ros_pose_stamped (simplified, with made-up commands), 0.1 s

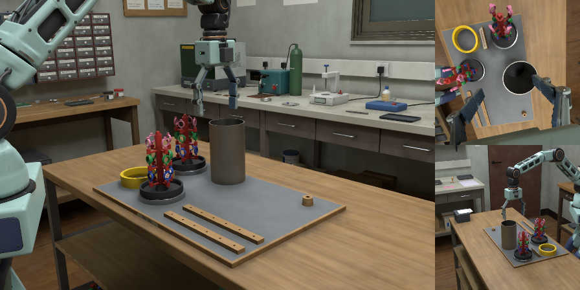R 540 317 223, -1 0 -100, 87 49 -1, 121. Base. Camera 215 -782 429, 27 93 -26, 96 -29 -3
pose: {position: {x: 0.5397, y: 0.3167, z: 0.2230}, orientation: {x: -0.507, y: -0.862, z: 0.004, w: 0.003}}
gripper: {position: 0.1208}
base: {forward: 0.0000, left: 0.0000, turn_left: 0.000}

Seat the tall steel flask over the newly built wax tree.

pose: {position: {x: 0.5685, y: 0.3305, z: 0.2087}, orientation: {x: -0.502, y: -0.865, z: 0.001, w: 0.000}}
gripper: {position: 0.1265}
base: {forward: -0.0001, left: 0.0000, turn_left: 0.000}
